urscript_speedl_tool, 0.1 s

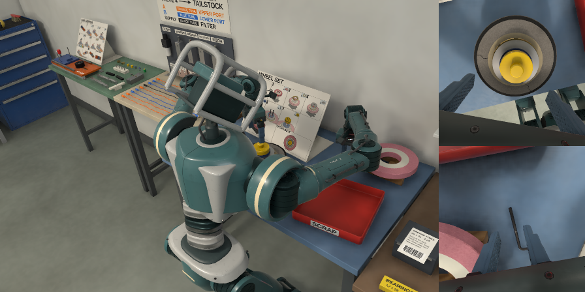R 411 953 1178, 0 100 0, -85 0 53, 35. L 44 790 1190, -1 100 -1, 27 -1 -96, 109. Base. Camera 1007, -7 57 82, 99 13 0

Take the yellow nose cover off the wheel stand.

speedl(in_tool([0.043, 0.007, 0.080, 0.00, 0.00, 0.00]), a=5) # right
rq_move(209) # right
speedl(in_tool([0.026, 0.015, 0.111, 0.09, 0.01, 0.01]), a=5) # left
rq_move(93) # left
set_base([0.000, 0.000, 0.00])
